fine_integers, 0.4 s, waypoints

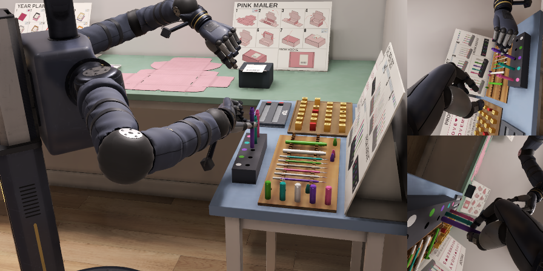R 440 -262 119, 94 8 -32, -8 100 2, 0, tips 15 36 124, 16 56 125, 7 45 63, -10 42 56, -22 42 51. L 491 -79 227, 43 -22 -87, 3 97 -23, 9, tips 15 -30 124, 15 -63 125, 6 -44 74, -10 -40 66, -21 -39 60. Base. Camera -205 -1308 615, 40 83 -39, 89 -45 -5
43987,-26166,11859,-637,18928,752,0,1545,3639,12438,1602,5624,12528,663,4518,6297,-1042,4240,5584,-2201,4182,5098,49073,-7911,22684,-283,26768,-3272,898,1479,-2969,12448,1545,-6327,12507,629,-4407,7436,-984,-4001,6594,-2140,-3902,5980,0,0,0

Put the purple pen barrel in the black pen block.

44013,-26181,11003,-630,18803,744,0,1760,5022,11952,1805,4328,12049,651,4407,6403,-1063,4265,5553,-2131,4084,5163,49064,-7878,22702,-282,26768,-3276,895,1475,-2947,12431,1528,-6384,12516,624,-4396,7434,-995,-4017,6620,-2085,-3896,5902,0,-3,12
